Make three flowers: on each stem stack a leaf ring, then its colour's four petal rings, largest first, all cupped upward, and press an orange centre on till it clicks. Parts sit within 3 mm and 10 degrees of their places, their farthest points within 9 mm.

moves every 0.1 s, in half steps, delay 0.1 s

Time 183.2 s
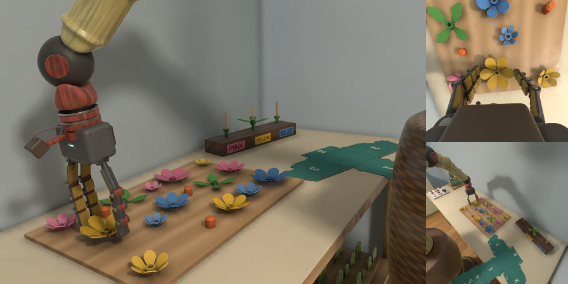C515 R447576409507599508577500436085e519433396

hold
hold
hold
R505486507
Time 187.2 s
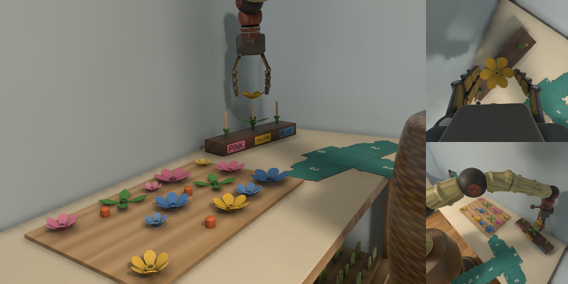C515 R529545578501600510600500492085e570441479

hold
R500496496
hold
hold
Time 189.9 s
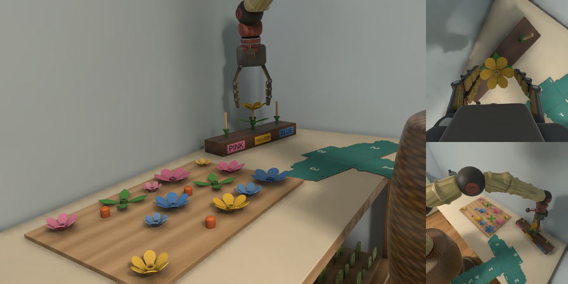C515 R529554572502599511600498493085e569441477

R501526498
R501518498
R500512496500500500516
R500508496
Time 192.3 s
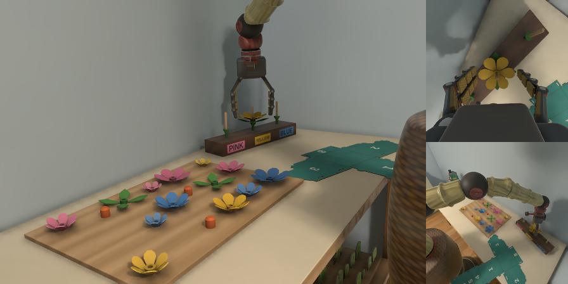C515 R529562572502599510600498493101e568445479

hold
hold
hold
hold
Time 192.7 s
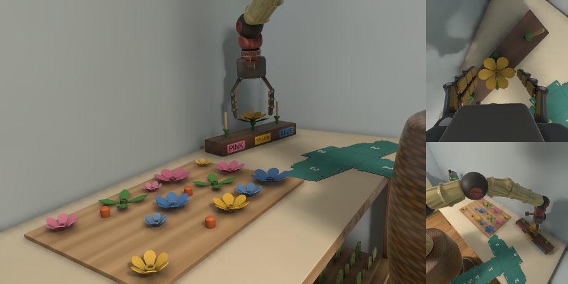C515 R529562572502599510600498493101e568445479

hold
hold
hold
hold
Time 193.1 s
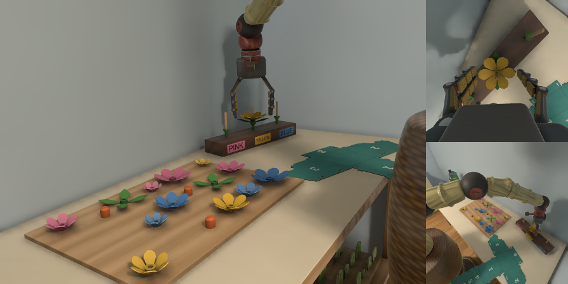C515 R529562572502599510600498493101e568445479

hold
R501484498
R500470496
R500462488
R497466476502502501487
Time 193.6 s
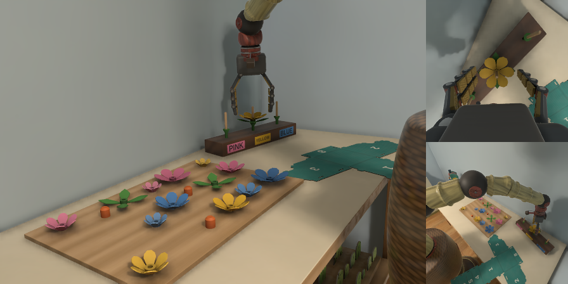C515 R529558572502599510600498493101e568444478

R493474450500506500500
R487482424500506500500
R482492404500506500500
R480496395500506500500
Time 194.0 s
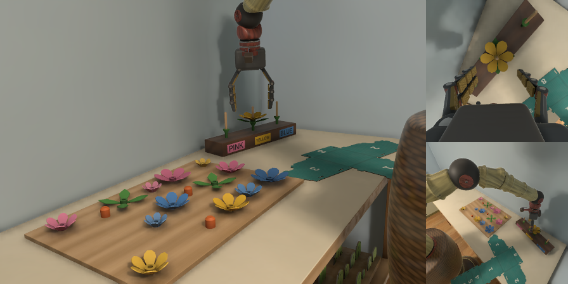C515 R527555560502599511599499490099e568434472

R480500391497506501500
R482504392497506501500
R481506394498506499500
R481506394498506499500
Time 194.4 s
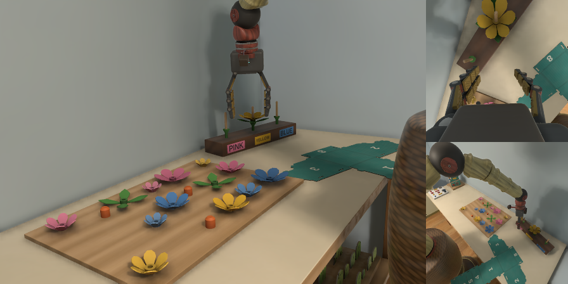C515 R523555537502599511599500485088e566422460

R482508392498506499500
R482510392499506502500
R482510392499508502500
R483510395498508499500
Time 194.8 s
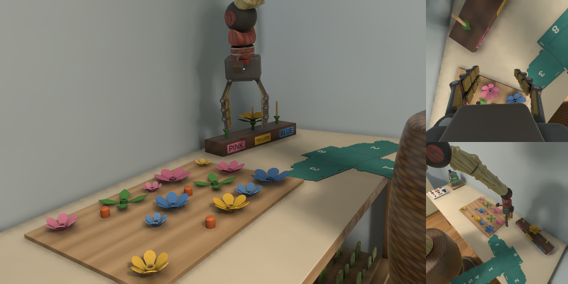C515 R518558514502599511598500480088e563415448

R483510395498506499500
R483512395497506501500
R483512395497506501500
R483512395499506502500
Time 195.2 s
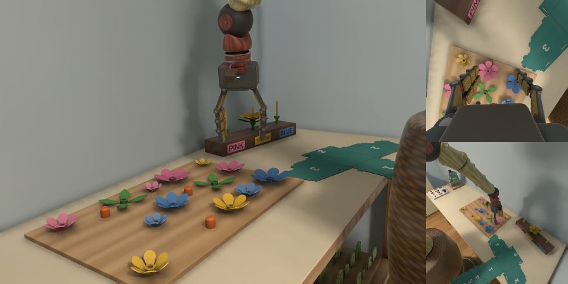C515 R514561491503599511597499475088e560411438

R483514395499506502500
R483514395497506501500
R483516395498506499500
R483516397500506500500
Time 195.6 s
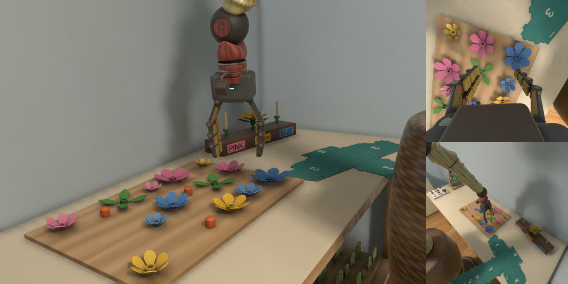C515 R509564468503599511596500471088e557409427

R484516396499506502500
R484514400497506501500
R486514410497506501500
R487512424497506501500
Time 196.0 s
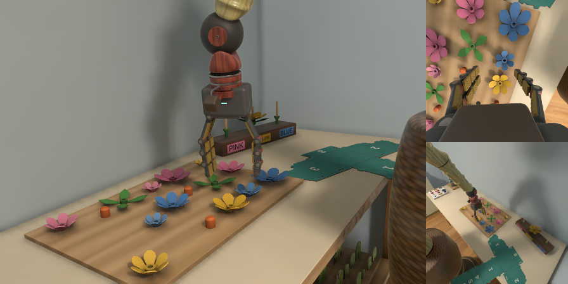C515 R506568446504599511594500466088e552410416

R493508446499504502500
R495504468499504502500
R499500486
hold
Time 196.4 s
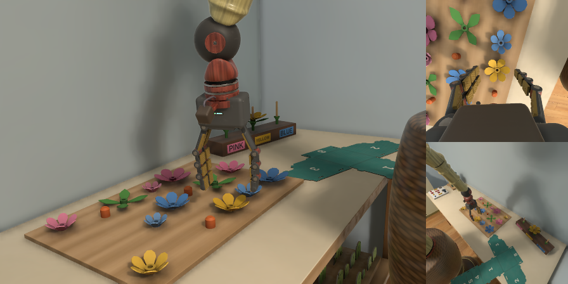C515 R504571435504599511593500463088e550411410

hold
hold
hold
R504496502
R505496503
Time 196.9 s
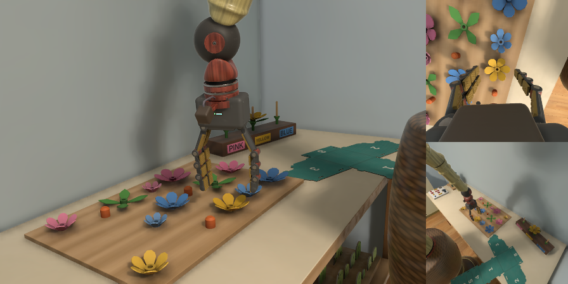C515 R503571435504599510593500463088e550411410

hold
hold
hold
R503514499
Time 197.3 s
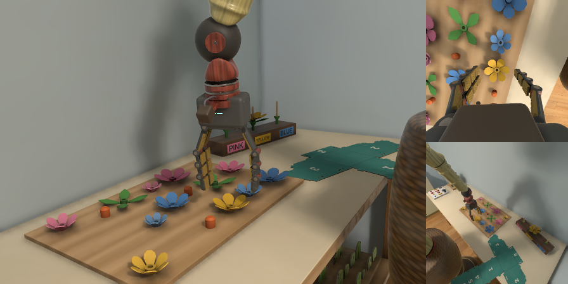C515 R504571436504599510593500463088e550410410

R501532498500498500500
R503540499
R502536501499498502482
R503518499
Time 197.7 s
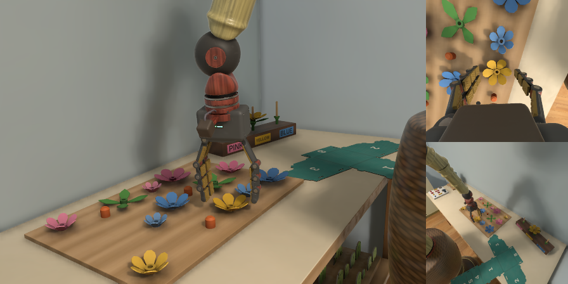C515 R504578435504599510593499464088e546415411

R503500499
hold
R504492500
R503492499
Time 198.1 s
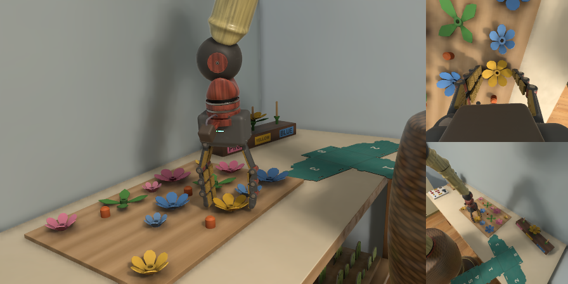C515 R504579435503599510593500465074e545416412

R503494499500500500497
R502494501500500500490
R502490501500500500505
R503482499500500500507
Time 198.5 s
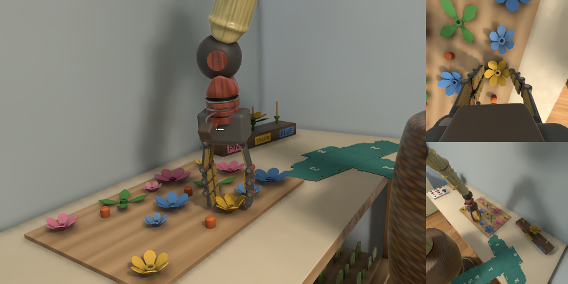C515 R504578435504599510593500464060e546416412

R503472499
R503462506500498500500
R505456516500494500500
R509456542500488500500
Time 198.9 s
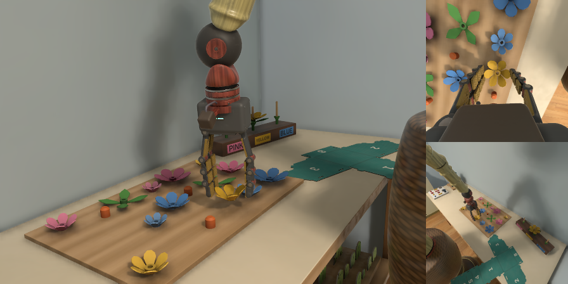C515 R504572436503599510594500466069e549412411

R513456567500486500500
R516458587500486500500
R519460595500484500497
R518462599500484500500
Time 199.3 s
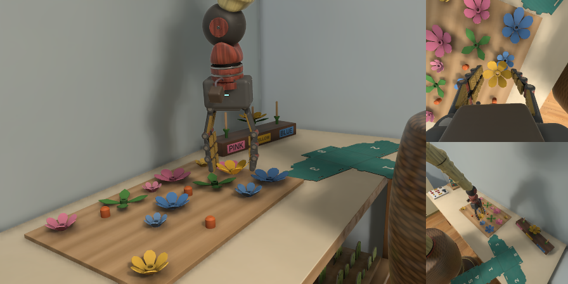C515 R506563451502599510597500476069e555407416

R518464599501484498500
R518468601503484499500
R519470602503486499500
R518470604502486501500
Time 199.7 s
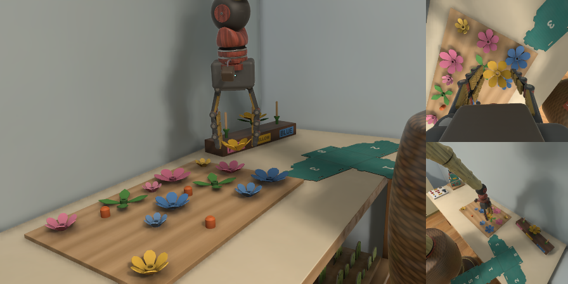C515 R510557473501599510599500488070e560405425

R519472602500484500500
R518472604500484500500
R519474602503484499500
R518474604503484499500
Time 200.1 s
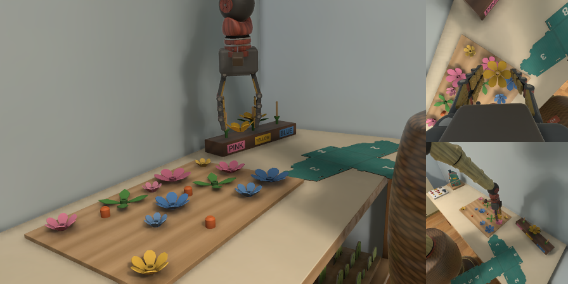C515 R513551496500600510600500499069e564406435

R518476604502484501500
R519480602502486501500
R519480602503486499500
R518482604503484499500
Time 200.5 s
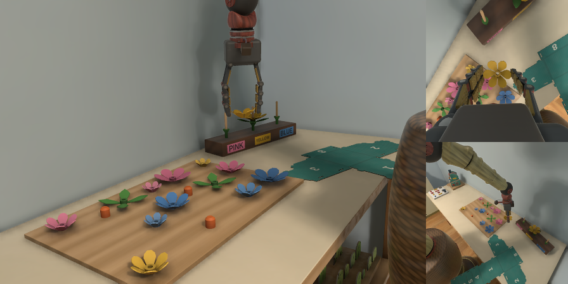C515 R517547518499600510599500511069e567410445

R518482604502484501500
R518486604502486501500
R518486604502486501500
R519488602502484501500
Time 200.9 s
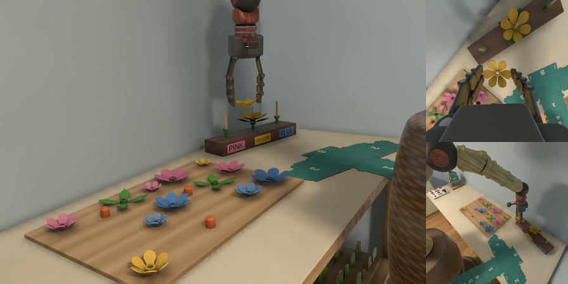C515 R521544541497599510598500522069e568417456

R518490601502484501500
R518496601503484499500
R516498596503484499500
R513502580502486501500
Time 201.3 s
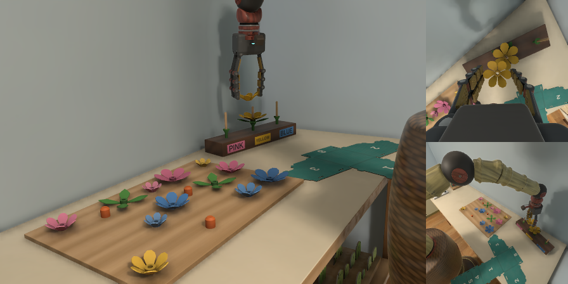C515 R525543564496600509594500534069e570428469

R511502563502486501500
R508500539503488499500
R505498521503492499500
R501496507502496501500
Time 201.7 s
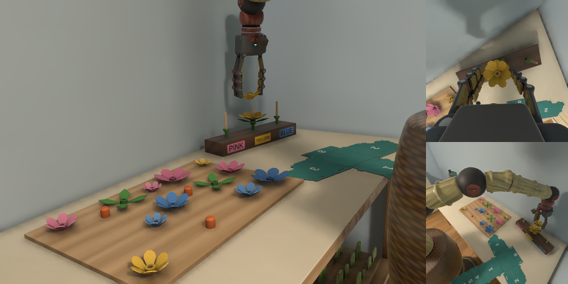C515 R527545576496600509590500543069e571440478

R500496500502498501500
hold
hold
hold
hold
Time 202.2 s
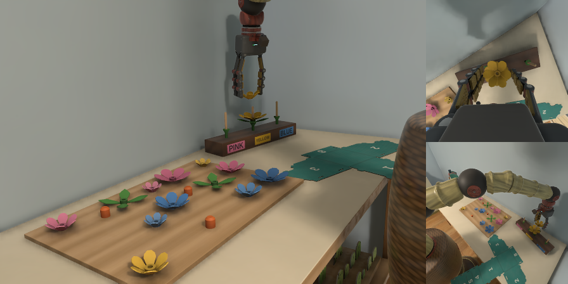C515 R527545577495599509590500544069e571441479

R498496495
hold
R498496495
hold
R500496496
hold
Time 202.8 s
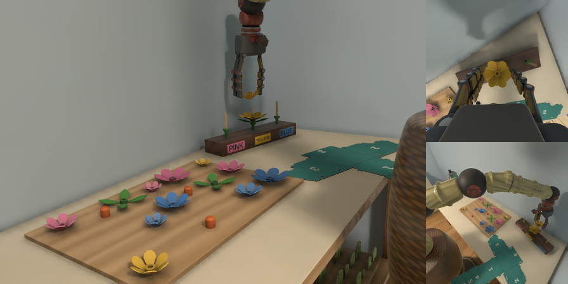C515 R526545577495599509590500544069e570441479

R502496492
R506500485501500503500
R509502480502500505500
R511504476502500508500
R511506476502500508500
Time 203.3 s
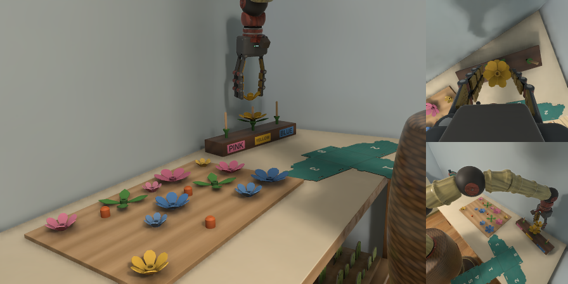C515 R527545575493599510590502544069e572438477

R509510480502500505500
R505510487
R501506494499500502500
R499502497
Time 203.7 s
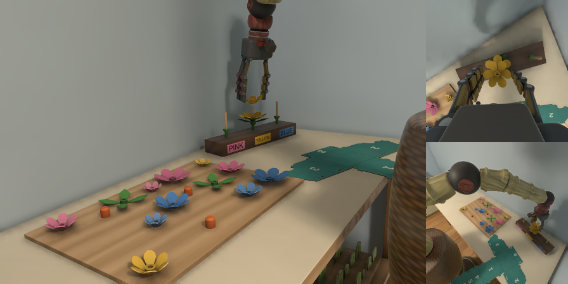C515 R529548571489599511590505544069e574434475

R501500498
R501500498
R498502499
R498506499
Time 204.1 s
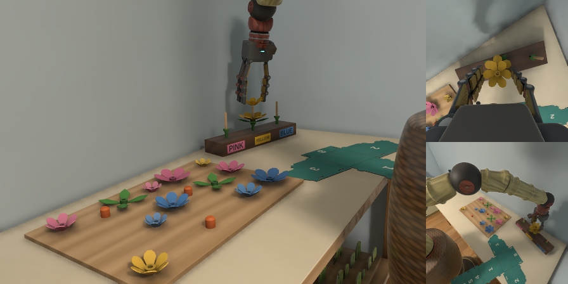C515 R529549572489599511590506544069e574435476

R499510497
R502514496
R500518496
R500520496
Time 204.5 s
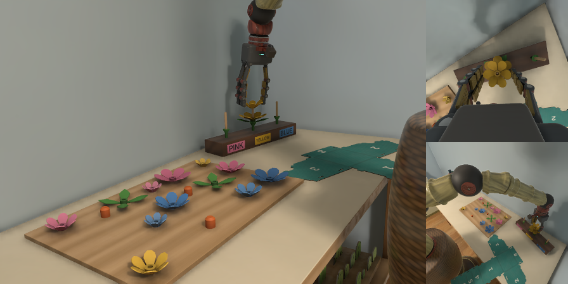C515 R529552572489599511590506544069e574437477

R499520497
R501518498
R502514496
R500508496500500500516
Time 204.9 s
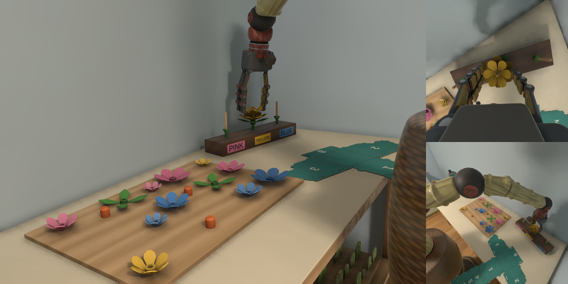C515 R529557572489599510590506544069e573440478

R499504497
Re492508510
R501498498
hold
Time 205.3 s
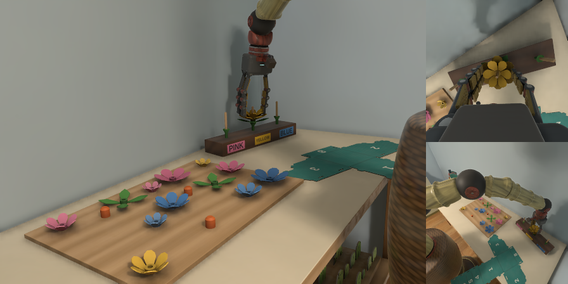C515 R529559572489599510590506544069e573441478

hold
hold
hold
hold
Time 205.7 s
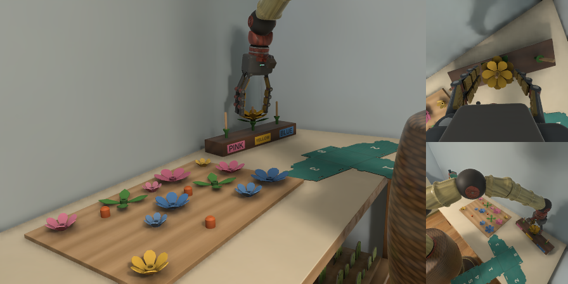C515 R529559572489599510590506544085e573441479

hold
R500484496
R500470496
R497462489
